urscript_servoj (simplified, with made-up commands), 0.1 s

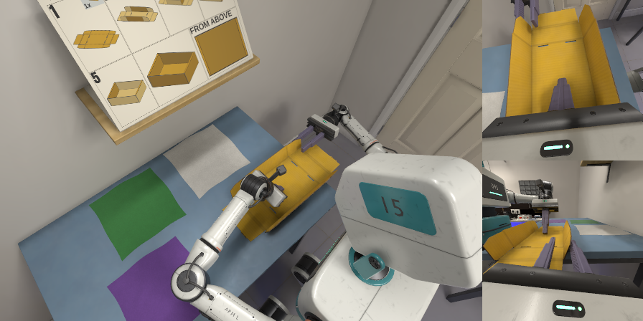R joints 29 52 -11 58 -41 103 -81, 463 -337 36, 9 100 -2, 98 -10 -17, 38. L joints 86 16 -83 99 -85 62 -14, 399 -137 19, -5 -58 -81, -100 9 -1, 0. Torso joints 191. Base. Camera 183 332 969, 36 -41 -84, -73 -69 2
right: servoj([0.5031, 0.9076, -0.1933, 1.0062, -0.7155, 1.8051, -1.4099])
right: rq_move(178)
left: servoj([1.4989, 0.2727, -1.4464, 1.7226, -1.4856, 1.0768, -0.2445])
left: rq_move(255)
set_torso([0.191])
set_base([0.000, 0.000, 0.0000])

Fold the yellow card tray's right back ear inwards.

right: servoj([0.4348, 0.9524, -0.1632, 1.0838, -0.7070, 1.7800, -1.4215])
left: servoj([1.4941, 0.2686, -1.4565, 1.7166, -1.4952, 1.0762, -0.2444])
